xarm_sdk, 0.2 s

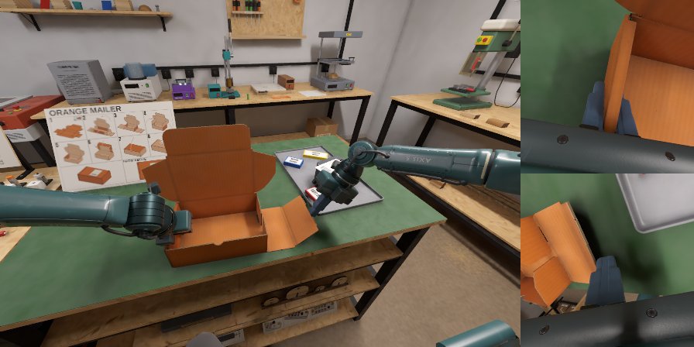R 466 -272 51, 3 49 -87, -17 -86 -49, 0. L 511 117 25, 50 -2 -87, -6 -100 -1, 9. Base. Camera 113 -22 471, 79 -20 -58, -24 -97 0
right.set_servo_cartesian([466.1, -271.8, 51.1, -150.6, 3.2, -9.3])
right.set_gripper_position(0)
left.set_servo_cartesian([511.1, 117.0, 25.4, -179.7, -29.9, -3.6])
left.set_gripper_position(71)
base.move(0.0, 0.0, 0.0)

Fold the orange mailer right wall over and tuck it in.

right.set_servo_cartesian([467.6, -242.1, 59.8, -139.9, 4.9, -9.5])
right.set_gripper_position(2)
left.set_servo_cartesian([511.9, 116.9, 18.4, -179.8, -30.4, -3.4])
left.set_gripper_position(0)
base.move(-0.1, 0.0, 0.0)
